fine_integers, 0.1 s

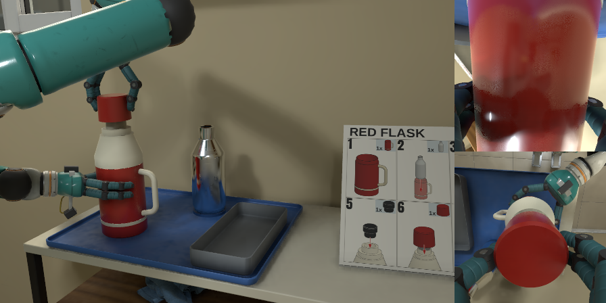R 452 -162 317, -1 1 -100, -10 99 1, 64, tips 0 -41 145, 12 41 146, -12 40 146. L 453 -162 125, 72 -68 -14, 69 73 1, 104, tips 0 61 146, 12 -60 147, -12 -60 147. Base. Camera -357 -781 431, 90 38 -23, 38 -92 -3
45213,-16202,31690,1609,-31315,-213,6404,0,-4079,14482,1151,4115,14618,-1151,3954,14629,45261,-16170,12542,6535,16109,-5500,10374,0,6085,14564,1152,-6047,14690,-1151,-5950,14692,0,0,0

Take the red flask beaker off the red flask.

43986,-18890,34355,2920,-31215,-208,4904,0,-79,13147,1152,800,13822,-1151,808,13842,45183,-16115,11742,6562,16218,-5458,8876,0,1742,14226,1151,-2371,14598,-1151,-2370,14597,-8,-10,0
